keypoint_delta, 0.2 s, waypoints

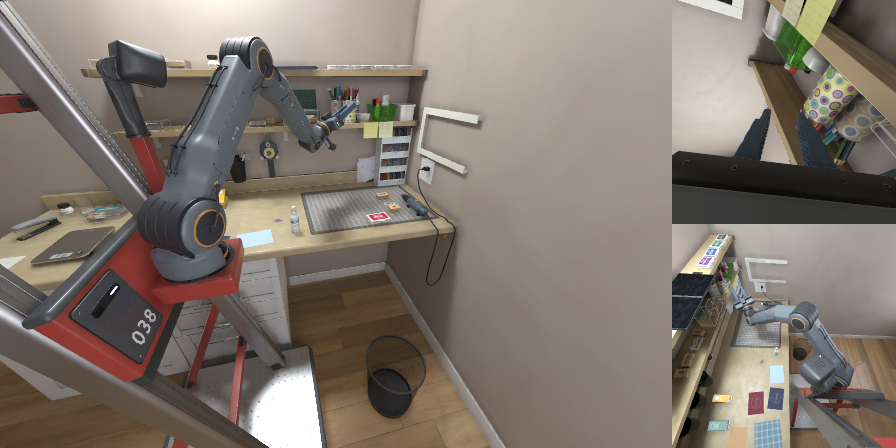R 61 98 1217, 63 -42 65, -62 23 75, 42. Camera 1351, 0 51 86, 100 1 0

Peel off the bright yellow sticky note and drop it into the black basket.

R500520500
